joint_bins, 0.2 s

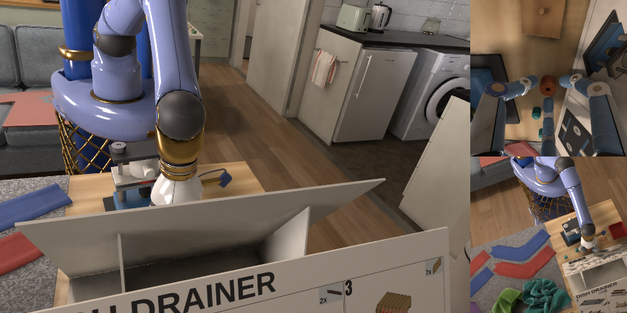R joints 6 52 -13 77 13 53 23, 606 -132 827, 0 0 -100, 71 -70 0, 38, tips 0 -27 147, 23 14 147, -24 13 147. Torso joints 503. Base. Camera 980 -381 1285, -61 61 -52, 65 75 12

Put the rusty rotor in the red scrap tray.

128 128 128 128 128 128 128 69 128 128 128 128 128 128 128 128 128 128 128 128 128
